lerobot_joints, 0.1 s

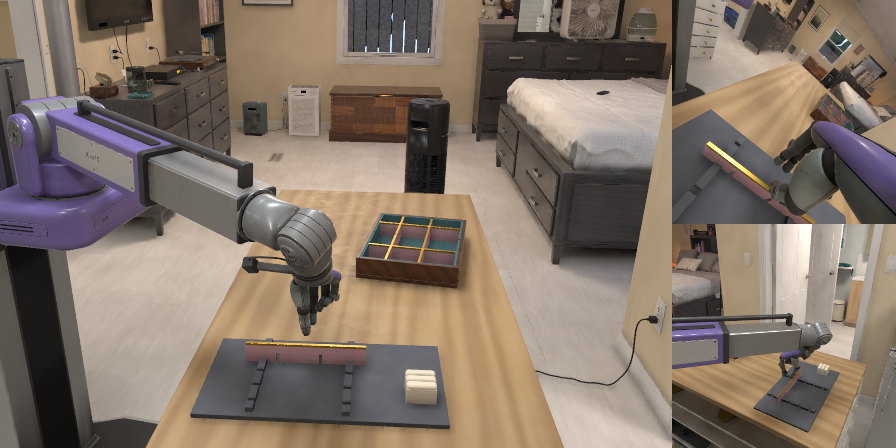R joints 27 85 204 30 -107 -124, 625 -202 82, 0 0 -100, -17 99 0, 17, tips 14 31 122, 24 64 123, 7 63 123, -8 31 78, -19 32 70. Torso joints 661. Base. Camera 894 -1112 618, -22 91 -35, 97 24 0
{"j1.pos": 27.0, "j2.pos": 85.1, "j3.pos": 204.5, "j4.pos": 30.5, "j5.pos": -106.9, "j6.pos": -123.6, "grip.pos": 18, "thumb_x.pos": 14.5, "thumb_y.pos": 31.4, "thumb_z.pos": 122.2, "index_x.pos": 23.8, "index_y.pos": 63.7, "index_z.pos": 123.0, "middle_x.pos": 6.6, "middle_y.pos": 63.3, "middle_z.pos": 123.0, "ring_x.pos": -8.5, "ring_y.pos": 31.0, "ring_z.pos": 77.8, "little_x.pos": -18.5, "little_y.pos": 32.5, "little_z.pos": 70.0, "t1.pos": 661.2, "forward.pos": 0.0, "left.pos": 0.0, "turn_left.pos": 0.0}

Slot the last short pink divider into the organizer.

{"j1.pos": 27.7, "j2.pos": 84.4, "j3.pos": 207.8, "j4.pos": 29.9, "j5.pos": -106.6, "j6.pos": -124.7, "grip.pos": 19, "thumb_x.pos": 14.2, "thumb_y.pos": 31.1, "thumb_z.pos": 122.2, "index_x.pos": 23.9, "index_y.pos": 63.0, "index_z.pos": 122.7, "middle_x.pos": 6.6, "middle_y.pos": 63.3, "middle_z.pos": 123.0, "ring_x.pos": -8.4, "ring_y.pos": 30.8, "ring_z.pos": 76.7, "little_x.pos": -18.2, "little_y.pos": 32.7, "little_z.pos": 70.5, "t1.pos": 661.2, "forward.pos": 0.0, "left.pos": 0.1, "turn_left.pos": 0.0}
